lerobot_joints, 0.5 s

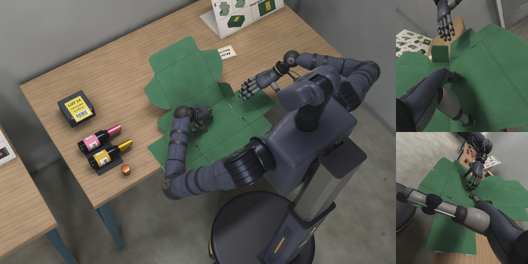R joints 23 64 -44 108 94 -51 -54, 419 -235 833, 2 8 -100, 26 96 8, 96, tips 122 2 32, 27 144 96, 5 153 102, -17 145 97, -38 123 84. L joints 31 30 -48 96 66 -65 -40, 468 63 795, 1 -3 -100, -18 98 -3, 96, tips 15 11 122, 21 -106 124, 4 -107 125, -13 -107 121, -28 -105 102. Torso joints 715. Base. Camera -336 769 2502, 39 -34 -86, -60 -80 4
{"right_j1.pos": 22.6, "right_j2.pos": 64.1, "right_j3.pos": -43.7, "right_j4.pos": 108.2, "right_j5.pos": 94.0, "right_j6.pos": -51.5, "right_j7.pos": -53.6, "right_grip.pos": 100, "right_thumb_x.pos": 122.3, "right_thumb_y.pos": 2.1, "right_thumb_z.pos": 32.2, "right_index_x.pos": 26.9, "right_index_y.pos": 143.7, "right_index_z.pos": 96.4, "right_middle_x.pos": 4.6, "right_middle_y.pos": 153.1, "right_middle_z.pos": 102.2, "right_ring_x.pos": -17.5, "right_ring_y.pos": 144.8, "right_ring_z.pos": 96.9, "right_little_x.pos": -38.3, "right_little_y.pos": 123.3, "right_little_z.pos": 84.4, "left_j1.pos": 30.6, "left_j2.pos": 30.2, "left_j3.pos": -47.6, "left_j4.pos": 96.0, "left_j5.pos": 65.9, "left_j6.pos": -64.6, "left_j7.pos": -40.1, "left_grip.pos": 100, "left_thumb_x.pos": 15.2, "left_thumb_y.pos": 11.4, "left_thumb_z.pos": 122.1, "left_index_x.pos": 20.7, "left_index_y.pos": -105.5, "left_index_z.pos": 124.3, "left_middle_x.pos": 4.0, "left_middle_y.pos": -106.7, "left_middle_z.pos": 125.4, "left_ring_x.pos": -12.6, "left_ring_y.pos": -107.0, "left_ring_z.pos": 121.4, "left_little_x.pos": -27.7, "left_little_y.pos": -104.9, "left_little_z.pos": 101.9, "t1.pos": 714.6, "forward.pos": 0.0, "left.pos": 0.0, "turn_left.pos": 0.0}

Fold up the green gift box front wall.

{"right_j1.pos": 15.4, "right_j2.pos": 69.1, "right_j3.pos": -43.6, "right_j4.pos": 115.5, "right_j5.pos": 91.0, "right_j6.pos": -42.1, "right_j7.pos": -48.4, "right_grip.pos": 100, "right_thumb_x.pos": 122.2, "right_thumb_y.pos": 0.5, "right_thumb_z.pos": 31.5, "right_index_x.pos": 26.8, "right_index_y.pos": 143.7, "right_index_z.pos": 96.5, "right_middle_x.pos": 4.6, "right_middle_y.pos": 152.9, "right_middle_z.pos": 102.6, "right_ring_x.pos": -17.5, "right_ring_y.pos": 145.2, "right_ring_z.pos": 96.5, "right_little_x.pos": -38.2, "right_little_y.pos": 123.3, "right_little_z.pos": 84.5, "left_j1.pos": 30.6, "left_j2.pos": 29.7, "left_j3.pos": -48.3, "left_j4.pos": 94.7, "left_j5.pos": 65.0, "left_j6.pos": -64.8, "left_j7.pos": -39.7, "left_grip.pos": 92, "left_thumb_x.pos": 15.3, "left_thumb_y.pos": 6.5, "left_thumb_z.pos": 123.3, "left_index_x.pos": 20.6, "left_index_y.pos": -105.5, "left_index_z.pos": 124.5, "left_middle_x.pos": 2.1, "left_middle_y.pos": -104.7, "left_middle_z.pos": 126.1, "left_ring_x.pos": -12.6, "left_ring_y.pos": -106.8, "left_ring_z.pos": 121.4, "left_little_x.pos": -27.7, "left_little_y.pos": -104.9, "left_little_z.pos": 102.0, "t1.pos": 714.0, "forward.pos": 0.0, "left.pos": 0.0, "turn_left.pos": 0.0}
